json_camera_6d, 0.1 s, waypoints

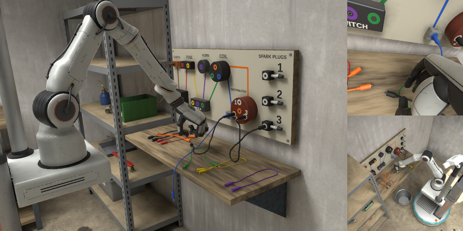R 85 105 1494, -6 90 43, 100 7 0, 12, tips 24 43 155, 25 91 157, 9 62 105, -14 57 94, -31 55 84. Base. Camera 1315, -7 -96 -26
{"arm": {"position": [0.085, 0.105, 1.494], "rotation": [0.032, -0.432, 0.901, 0.998, 0.068, -0.002], "gripper": 0.012, "thumb": [0.024, 0.043, 0.155], "index": [0.025, 0.091, 0.157], "middle": [0.009, 0.062, 0.105], "ring": [-0.014, 0.057, 0.094], "little": [-0.031, 0.055, 0.084]}, "base": [0.000, 0.000, 0.000]}

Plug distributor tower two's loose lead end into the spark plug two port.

{"arm": {"position": [0.089, 0.134, 1.502], "rotation": [0.011, -0.417, 0.909, 0.999, 0.039, 0.006], "gripper": 0.012, "thumb": [0.024, 0.043, 0.154], "index": [0.025, 0.091, 0.157], "middle": [0.009, 0.062, 0.106], "ring": [-0.014, 0.057, 0.093], "little": [-0.030, 0.056, 0.084]}, "base": [0.000, 0.000, -0.001]}
